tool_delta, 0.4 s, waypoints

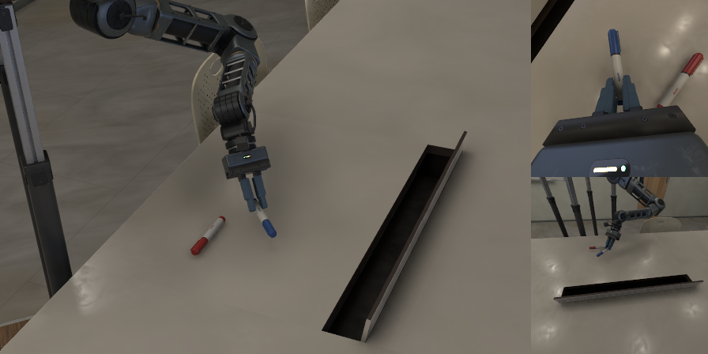R -67 1128 1617, 23 77 -59, -94 2 -33, 16. Camera 1941, -2 55 84, 100 4 0

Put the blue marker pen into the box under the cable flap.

R612406557482503545484
